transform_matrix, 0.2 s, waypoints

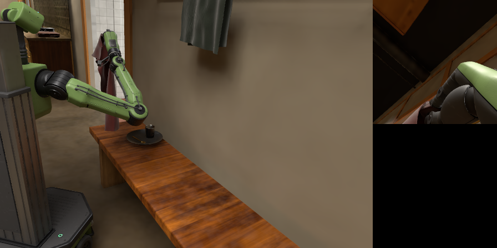R 460 -180 679, 79 61 9, -9 -3 100, 0, tips 16 40 125, 22 50 126, 4 49 125, -12 47 122. Camera -913 -887 796, 92 15 -37, 19 -98 7
matrix: -0.610 -0.093 0.787 0.460 0.791 -0.032 0.611 -0.180 -0.032 0.995 0.093 0.679; gripper: 0.000; thumb: 0.016 0.040 0.125; index: 0.022 0.050 0.126; middle: 0.004 0.049 0.125; ring: -0.012 0.047 0.122

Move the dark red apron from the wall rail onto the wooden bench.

matrix: -0.655 0.041 0.755 0.469 0.755 0.066 0.652 -0.206 -0.023 0.997 -0.074 0.679; thumb: 0.019 0.072 0.111; index: 0.019 0.031 0.117; middle: 0.005 0.041 0.121
